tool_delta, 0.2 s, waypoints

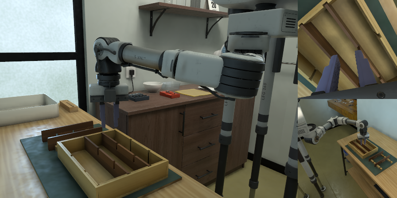R -117 242 676, 0 100 0, 97 0 25, 26. Base. Camera 1166, 0 23 97, 100 -2 0

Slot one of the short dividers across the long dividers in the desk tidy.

R535473500500500537500
